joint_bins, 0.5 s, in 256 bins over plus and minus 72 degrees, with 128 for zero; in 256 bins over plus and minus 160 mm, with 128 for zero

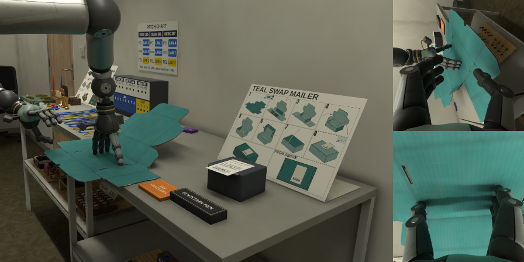R joints 96 10 -117 87 -63 3 77, 549 -21 18, 9 2 -100, -1 100 2, 126, tips 0 -77 145, 23 75 146, 0 74 147, -23 74 147. L joints 42 84 -88 127 2 13 45, 412 163 78, 41 -83 -37, -9 37 -92, 59, tips 0 39 145, 23 -38 147, 0 -38 147, -23 -38 146. Torso joints 752. Base. Camera 82 -1060 367, 61 76 -22, 78 -62 4

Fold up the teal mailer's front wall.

128 125 128 121 126 137 124 239 128 128 127 128 128 128 128 128 128 128 128 128 120 113 110 131 150 107 119 119 128 128 128 128 128 128 128 128 128 128 128 128 126 128 128 128
